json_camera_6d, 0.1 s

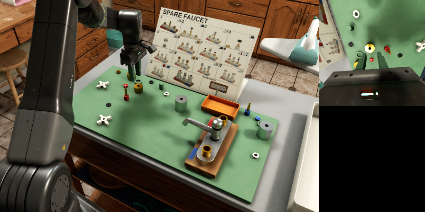R -95 -122 1076, 1 75 66, -49 58 -66, 32. Base. Camera 715, 0 -75 -66
{"arm": {"position": [-0.095, -0.122, 1.076], "rotation": [0.873, 0.316, -0.371, -0.488, 0.577, -0.656], "gripper": 0.032}, "base": [0.000, 0.000, 0.000]}

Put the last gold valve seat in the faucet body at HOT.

{"arm": {"position": [-0.125, -0.143, 1.118], "rotation": [0.873, 0.320, -0.367, -0.487, 0.580, -0.653], "gripper": 0.032}, "base": [0.000, 0.000, 0.000]}
